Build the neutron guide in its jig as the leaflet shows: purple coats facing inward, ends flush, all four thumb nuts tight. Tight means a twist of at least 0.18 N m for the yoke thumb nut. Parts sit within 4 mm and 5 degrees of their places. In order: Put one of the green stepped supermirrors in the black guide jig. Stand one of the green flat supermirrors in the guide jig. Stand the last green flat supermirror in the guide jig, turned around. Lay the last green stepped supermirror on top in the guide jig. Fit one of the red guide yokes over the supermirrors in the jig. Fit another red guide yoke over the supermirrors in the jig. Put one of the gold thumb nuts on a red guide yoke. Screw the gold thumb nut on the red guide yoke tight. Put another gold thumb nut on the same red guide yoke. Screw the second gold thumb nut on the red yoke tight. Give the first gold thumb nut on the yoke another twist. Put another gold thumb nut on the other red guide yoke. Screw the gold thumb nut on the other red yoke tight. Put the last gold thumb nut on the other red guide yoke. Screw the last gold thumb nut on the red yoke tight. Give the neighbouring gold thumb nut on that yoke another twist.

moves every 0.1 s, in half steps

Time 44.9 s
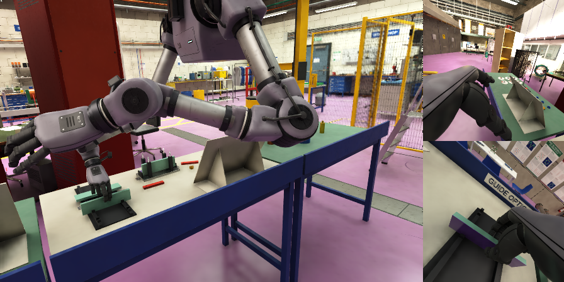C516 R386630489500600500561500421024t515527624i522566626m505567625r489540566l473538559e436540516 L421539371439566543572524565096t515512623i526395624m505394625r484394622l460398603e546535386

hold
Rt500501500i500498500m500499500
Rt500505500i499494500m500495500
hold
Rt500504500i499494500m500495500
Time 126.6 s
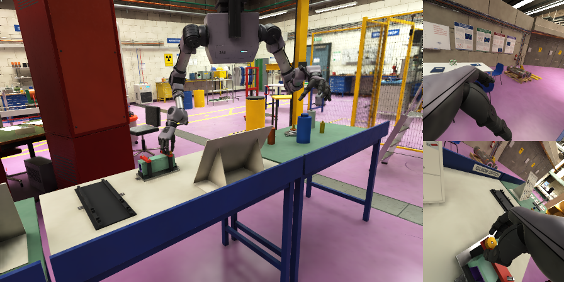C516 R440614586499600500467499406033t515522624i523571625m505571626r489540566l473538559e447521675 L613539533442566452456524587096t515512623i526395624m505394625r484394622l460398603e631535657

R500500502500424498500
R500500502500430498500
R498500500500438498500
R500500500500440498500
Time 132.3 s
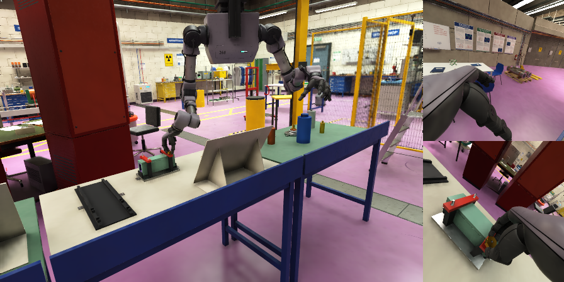C516 R440614586500600500422500562022t514527624i522564625m505562625r488543556l472541551e467543648 L613539533442566452456524587096t515512623i526395624m505394625r484394622l460398603e631535657

Rt500495500i501506500m500507500r500499502l500499502
Rt500496500i501506500m500509500r500498506l500499504
Rt501499500i500503500r500497507l500499504
Rm500502500r500498506l500499505
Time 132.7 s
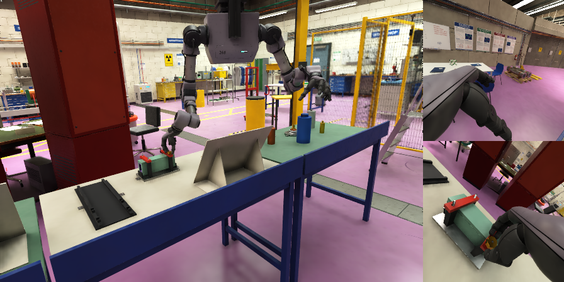C516 R440614586500600500421500562033t514523624i523570625m505571625r489541561l472539554e467543648 L613539533442566452456524587096t515512623i526395624m505394625r484394622l460398603e631535657

R500488502m500499500r500499504l500499504
R500472502498500502500t500498500i500503500m500501500l500499504
R500462502492500508500t500497500m500502500l500499502
R502462502485500516500r500500501
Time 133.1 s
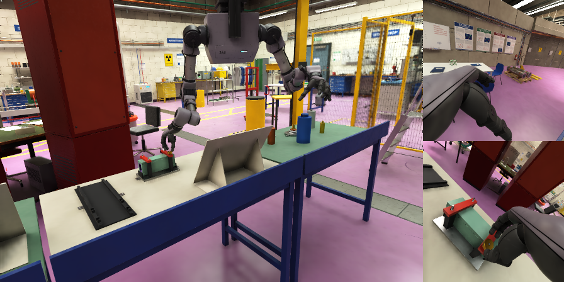C516 R440609586498600497421500562035t515522624i523572625m505572625r489540565l473538559e467542650 L613539533442566452456524587096t515512623i526395624m505394625r484394622l460398603e631535657

R506474504479500525500m500501500
R508486506473500533500
R506494506469500535500
R504496506469500535500
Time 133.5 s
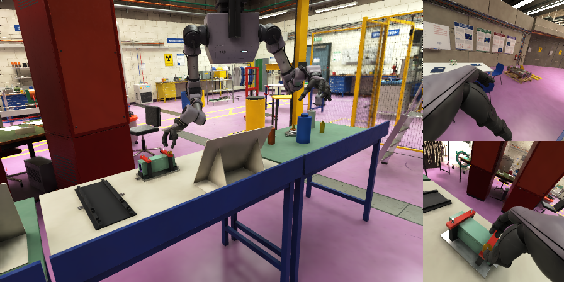C516 R440605586477595480422494563037t515521624i523573625m505573625r489540566l473538559e476540658 L613539533442566452456524587096t515512623i526395624m505394625r484394622l460398603e631535657

R504498504473500531500
R506498502477500525500
R504498502483500517500
R502500502490500512500
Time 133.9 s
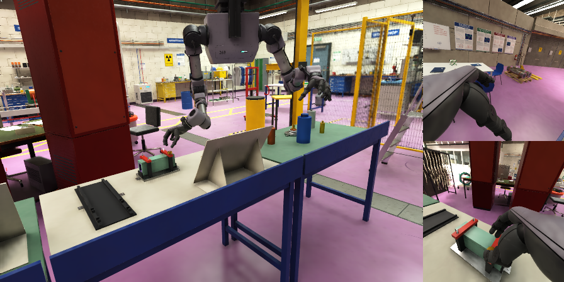C516 R440604586460585466424490564037t515521624i523573625m505573625r489540566l473538559e482538661 L613539533442566452456524587096t515512623i526395624m505394625r484394622l460398603e631535657

R500500502494500506500
hold
hold
hold
hold
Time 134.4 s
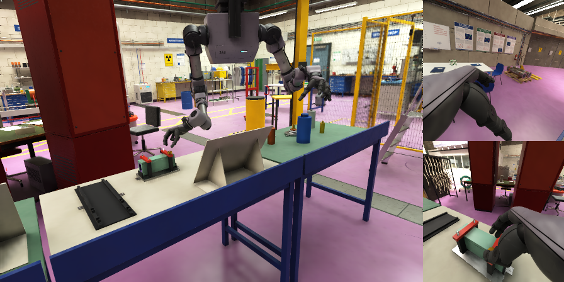C516 R440604586458583463424490564037t515521624i523573625m505573625r489540566l473538559e483538662 L613539533442566452456524587096t515512623i526395624m505394625r484394622l460398603e631535657

B493499500
B479496500
B463492499
B450490499
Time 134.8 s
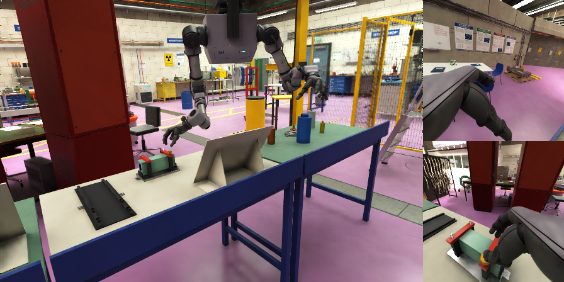C516 R438604593458583463424490564037t515521624i523573625m505573625r489540566l473538559e480538669 L611539540442566452456524587096t515512623i526395624m505394625r484394622l460398603e628535664

B444489499
B443489499
B449489499
B460491500
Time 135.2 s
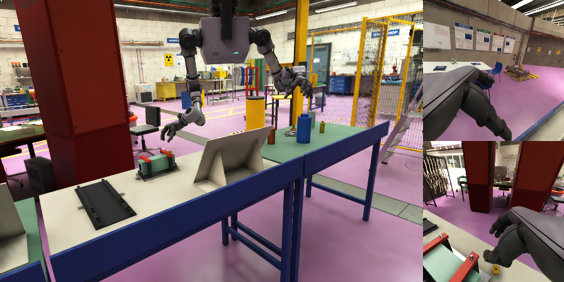C516 R430604616458583464424490564037t515521624i523573625m505573625r489540566l473538559e473538691 L603539562442566453457524587096t515512623i526395624m505394625r484394622l460398603e621535685

B474494500
R502500496
hold
hold
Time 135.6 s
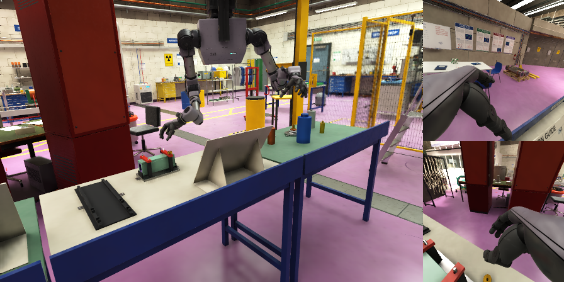C516 R428604622458583463424490564037t515521624i523573625m505573625r489540566l473538559e471538698 L600539568442566452456524587096t515512623i526395624m505394625r484394622l460398603e619535692

hold
hold
hold
R502498498502494500500
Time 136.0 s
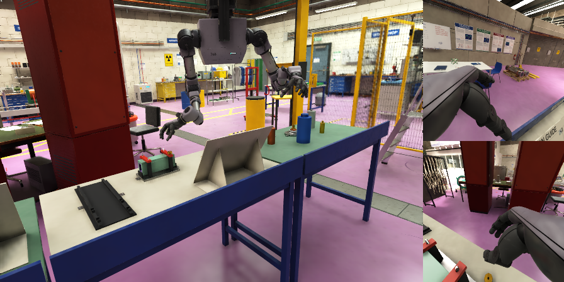C516 R428604622458583464424490564037t515521624i523573625m505573625r489540566l473538559e471538697 L600539568442566453457524587096t515512623i526395624m505394625r484394622l460398603e619535692

R506498498502486500500
R510496496504474500500
R514494494506464500500
R518490491508452502500
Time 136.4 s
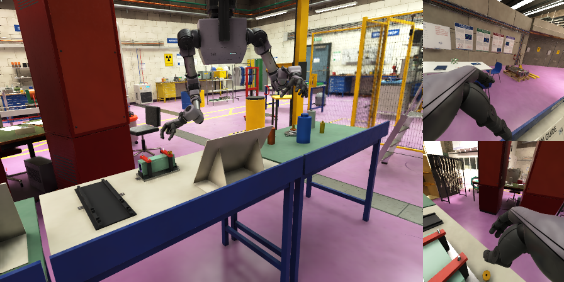C516 R430603621466585459413487547037t515521624i523573625m505573625r489540566l473538559e472536701 L600539568442566453457524587096t515512623i526395624m505394625r484394622l460398603e619535692

R522490489510442502500
R524488487512432502500
R527486485512424500500
R529486483514422500500
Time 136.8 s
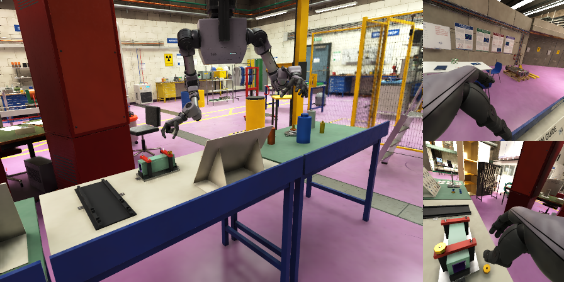C516 R436601618486588455401484499037t515521624i523573625m505573625r489540566l473538559e469529711 L600539568442566453457524587096t515512623i526395624m505394625r484394622l460398603e619535692

R529486483514422500500
R531486481512422500500
R529488483512422502500
R530490487512420502500
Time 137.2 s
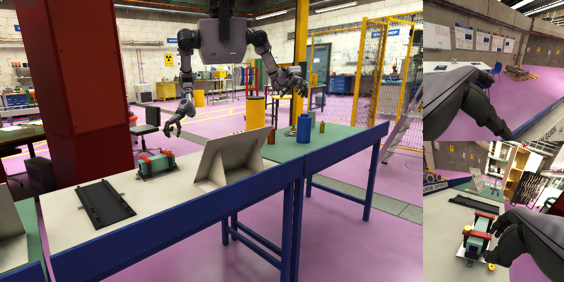C516 R443599614507592462417485447037t515521624i523573625m505573625r489540566l473538559e459523717 L600539568442566453457524587096t515512623i526395624m505394625r484394622l460398603e619535692

R532494489510422504500
R530498493508428504500
R528502497508436504500
R526504499506442504500
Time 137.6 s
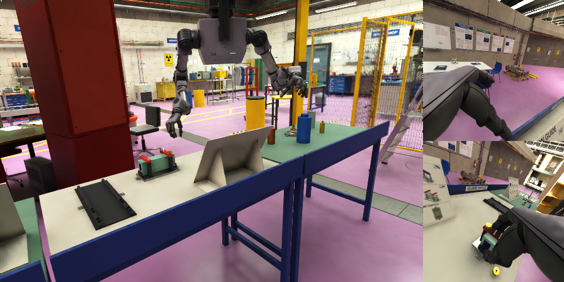C516 R450599614520595475451488414037t515521624i523573625m505573625r489540566l473538559e448519718 L600539568442566453457524587096t515512623i526395624m505394625r484394622l460398603e619535692

R524506501504448504500
R522508503504450506500
R524510505504452506500
R530514509502444508500
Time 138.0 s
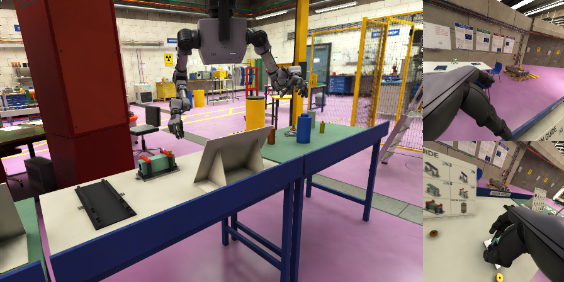C516 R455601615523596485485488402037t515521624i523573625m505573625r489540566l473538559e447520718 L600539568442566453457524587096t515512623i526395624m505394625r484394622l460398603e619535692

R534518513502436510500
R537522517502430510500
R541528523500424510500
R543532529498422510500
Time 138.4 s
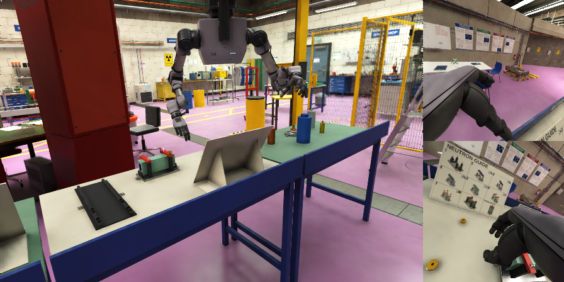C516 R463606619520598495534488407037t515521624i523573625m505573625r489540566l473538559e439521714 L600539568442566453457524587096t515512623i526395624m505394625r484394622l460398603e619535692

R543536533498422512500
R545542535498420512500
R545544537496422512500
R543542537496422512500
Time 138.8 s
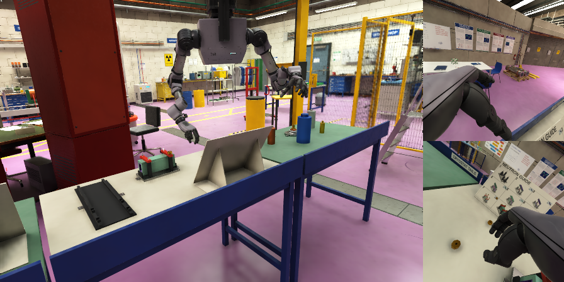C516 R472614626512599500579491439037t515521624i523573625m505573625r489540566l473538559e439526708 L600539568442566452457524587096t515512623i526395624m505394625r484394622l460398603e619535692

R545544541496420512500
R541540537496426510500
R537538535498434510500
R533532531498442510500
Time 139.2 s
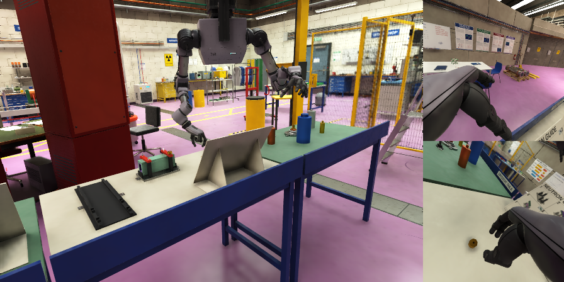C516 R480622633504600500599496485037t515521624i523573625m505573625r489540566l473538559e451533703 L600539568442566452456524587096t515512623i526395624m505394625r484394622l460398603e619535692

R527526525500454508500
R517520519500466506500
R512514512500478504500
R508508508500488504500
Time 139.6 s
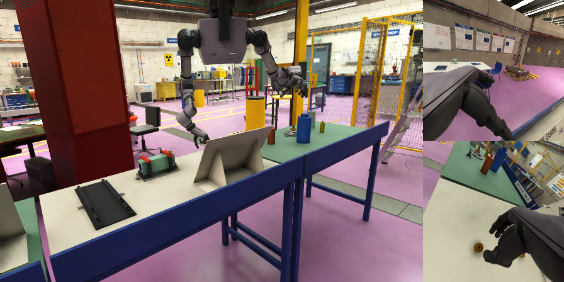C516 R483625637500600499600500507037t515521624i523573625m505573625r489540566l473538559e460536700 L600539568442566453457524587096t515512623i526395624m505394625r484394622l460398603e619535692

hold
hold
hold
R500514500
R500530500
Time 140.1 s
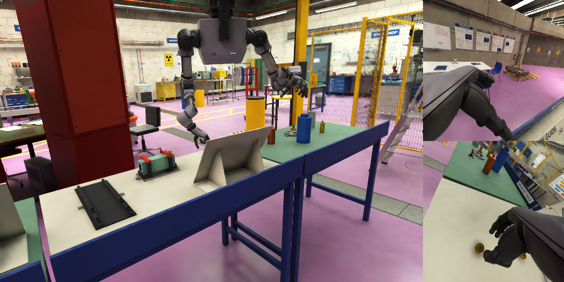C516 R484626637499600500600501508037t515521624i523573625m505573625r489540566l473538559e462537700 L600539568442566453457524587096t515512623i526395624m505394625r484394622l460398603e619535692

R502546500
R502552498500500498500
R502550500
R500540500
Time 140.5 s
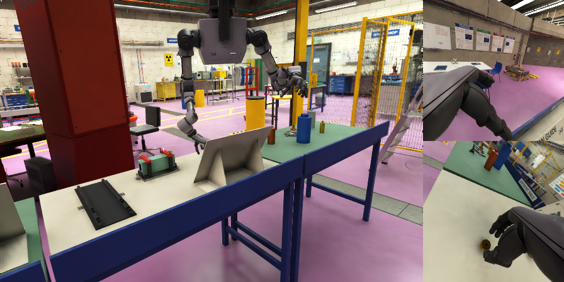C516 R484637637500600500600500508037t515521624i523573625m505573625r489540566l473538559e462539695 L600539568442566453457524587096t515512623i526395624m505394625r484394622l460398603e619535692

R500530500
R500524500
R500514500
R500506500
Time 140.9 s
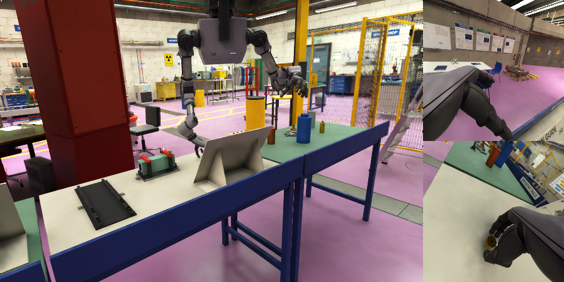C516 R484642637500600500600500508037t515521624i523573625m505573625r489540566l473538559e462541692 L600539568442566453457524587096t515512623i526395624m505394625r484394622l460398603e619535692

hold
Rt500501500i500499500m500499500
Rt500504500i500496500m500495500
hold
Ri500496500m500495500
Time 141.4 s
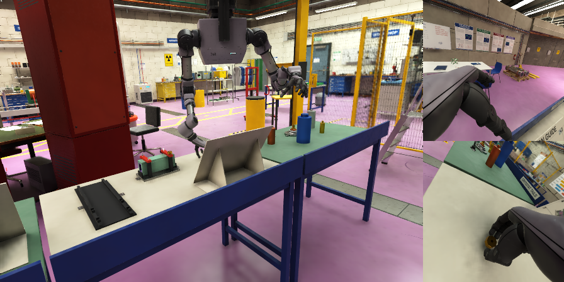C516 R484642637500600500600500508030t515524624i522569625m505569625r489540566l473538559e462541692 L600539568442566453457524587096t515512623i526395624m505394625r484394622l460398603e619535692

Rt500503500i500496500m500495500
Ri500496500m500495500
Rt500503500i500496500m500495500
Rt500503500i500496500m500495500
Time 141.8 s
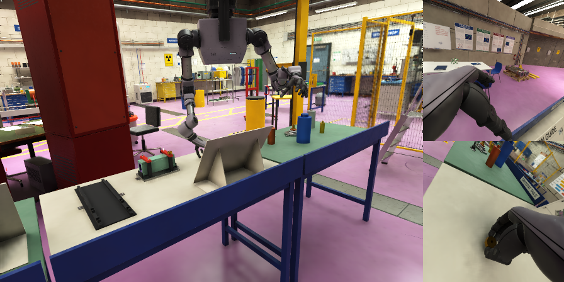C516 R484642637500600500600500508022t515527624i522565625m505563625r489540566l473538559e462541692 L600539568442566453457524587096t515512623i526395624m505394625r484394622l460398603e619535692

Ri500496500m500495500
Rt500505499i500498499m500498499
Rt502519495i499492497m500492496r500501498l500500498
Rt503531488i499486495m500487493r500500497
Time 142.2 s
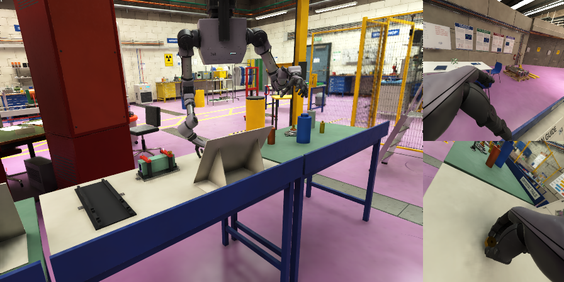C516 R484642637500600500600500508018t515529624i522563625m505561625r489540565l473538558e462541692 L600539568442566453457524587096t515512623i526395624m505394625r484394622l460398603e619535692

Rt504534486i499483494m500485492r500500497l500500497
Rt504533486i498481494m500483492r500500497
Ri498481493r500500497l500500498
Rr500500497l500500498
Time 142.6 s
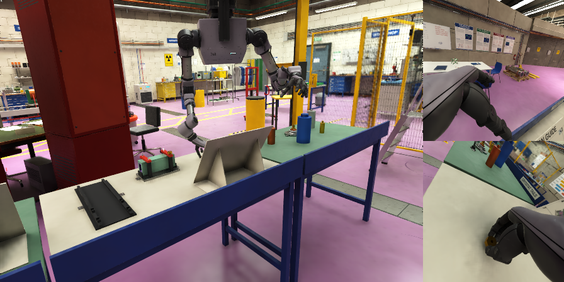C516 R484642637500600500600500508017t515530624i522563625m505560625r489540561l473538555e462541692 L600539568442566453457524587096t515512623i526395624m505394625r484394622l460398603e619535692

Rr500500497l500500498
R500498500
R500482500t505533485r500501498l500501498
R500462500
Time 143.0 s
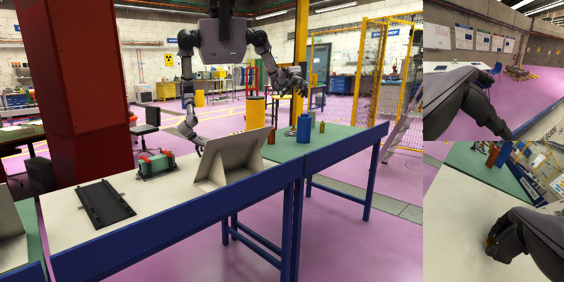C516 R484639637500600500600500508017t515530624i522563625m505560625r488541558l473538553e462541692 L600539568442566453457524587096t515512623i526395624m505394625r484394622l460398603e619535692

R498436498
R490418496502498500500r500501498l500501499
R467418481502488500500
R443426462500476500500
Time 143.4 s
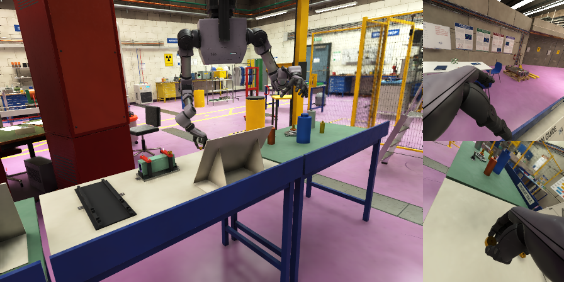C516 R480624635500600500599500513017t515530624i522563625m505560625r488542556l472539552e459537698 L601539568442566453457524587096t515512623i526395624m505394625r484394622l460398603e619535692

R424446447500466500500
R416462445500462500500
R408470441500460500500
R408470443502462500500
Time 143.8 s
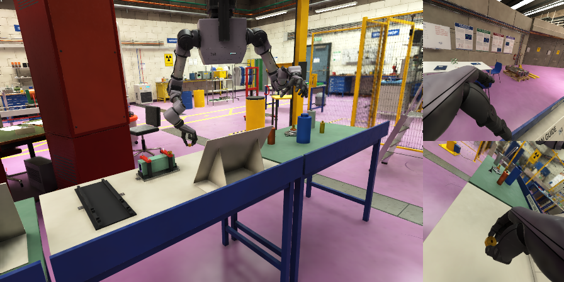C516 R462616623500600500592500539017t515530624i522563625m505560625r488542556l472539552e440538687 L600539568442566453457524587096t515512623i526395624m505394625r484394622l460398603e619535692

R408470441502462500500
R410470441500462500500
R412470443500462500500
R412470443500462500500
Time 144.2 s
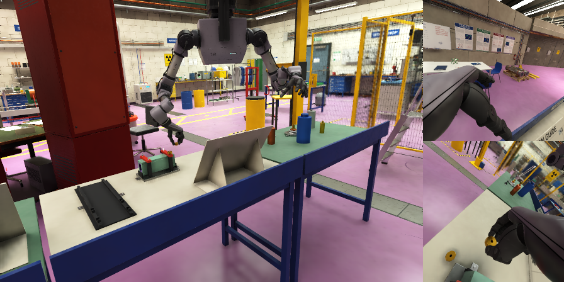C516 R444609612500600500578500562017t515530624i522563625m505560625r488542556l472539552e425536671 L600539568442566453457524587096t515512623i526395624m505394625r484394622l460398603e619535692

R416472445500462500500
R422474449500466500500
R441480462500474502500
R459486475500482502500
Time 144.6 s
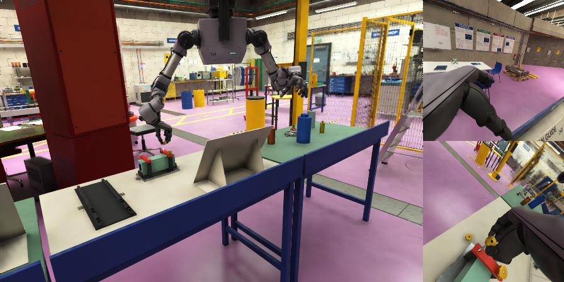C516 R429604602501600500563500578017t515530624i522563625m505560625r488542556l472539552e419534658 L600539568442566452457524587096t515512623i526395624m505394625r484394622l460398603e619535692

R482494489
R494498496
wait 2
R500500500
R500502500
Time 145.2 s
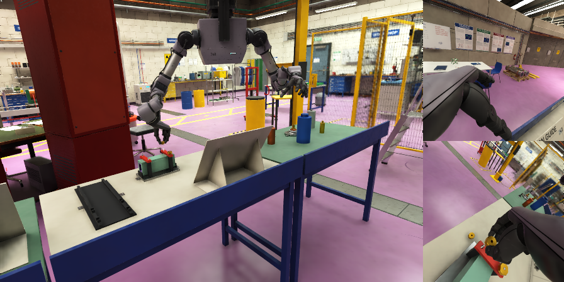C516 R428604601500600500561500579017t515530624i522563625m505560625r488542556l472539552e419534656 L600539568442566453457524587096t515512623i526395624m505394625r484394622l460398603e619535692

R500514502
R502526502
R504530502
R502524500
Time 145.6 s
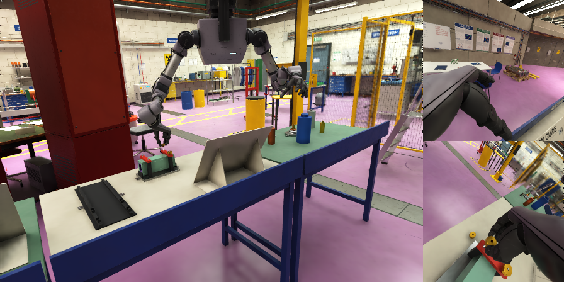C516 R428608602500600500561500579017t515530624i522563625m505560625r488542556l472539552e422536655 L600539568442566453457524587096t515512623i526395624m505394625r484394622l460398603e619535692

R500518500
R500514502
hold
hold
